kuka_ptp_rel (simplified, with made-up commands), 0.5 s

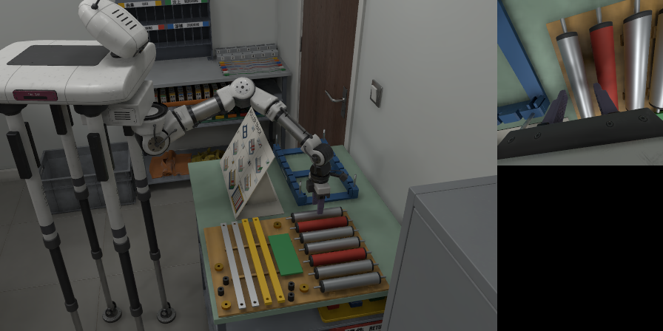R joints -29 112 127 80 -122 -61 -50, 835 -23 68, 0 0 -100, 25 -97 0, 50. Torso joints 675. Base. Camera 705 -1463 1169, -7 84 -54, 100 7 -2

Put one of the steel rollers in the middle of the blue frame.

PTP_REL {A1 0.49, A2 -0.86, A3 0.93, A4 -0.34, A5 0.26, A6 0.97, A7 -0.02}
